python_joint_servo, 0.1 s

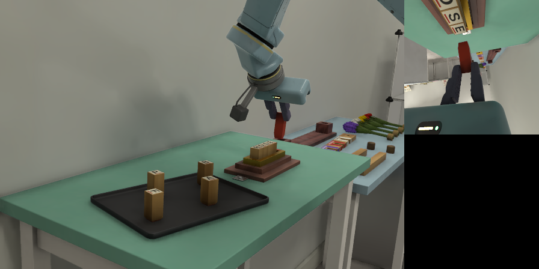R joints -19 45 -53 100 -12 39 61, 563 -249 107, 2 -61 -79, 100 3 0, 17. Torso joints 378. Camera 159 601 268, 55 -80 -22, -82 -57 5
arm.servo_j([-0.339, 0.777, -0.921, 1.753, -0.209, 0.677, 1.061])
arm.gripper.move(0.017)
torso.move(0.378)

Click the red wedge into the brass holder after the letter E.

arm.servo_j([-0.429, 0.853, -1.002, 1.772, -0.224, 0.652, 1.165])
arm.gripper.move(0.000)
